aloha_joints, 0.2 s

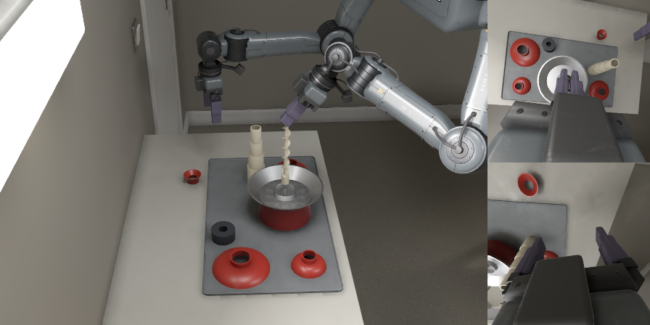R joints 19 3 10 76 -5 -95 -6, 537 -332 1041, 0 0 -100, 0 -100 0, 94. L joints 17 23 -61 122 14 -84 35, 416 1 1176, 57 -18 -80, -30 -95 0, 7. Torso joints 714. Base. Camera 850 1208 1918, -21 -80 -56, -96 27 -2
[0.291, 0.401, -1.073, 2.132, 0.251, -1.463, 0.609, 0.08, 0.333, 0.055, 0.183, 1.328, -0.090, -1.666, -0.101, 1.00, 0.714, 0.000, 0.000, 0.000]

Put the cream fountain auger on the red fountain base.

[0.303, 0.416, -1.106, 2.112, 0.265, -1.439, 0.636, 0.00, 0.334, 0.055, 0.183, 1.327, -0.090, -1.666, -0.101, 1.00, 0.714, 0.000, 0.000, 0.000]
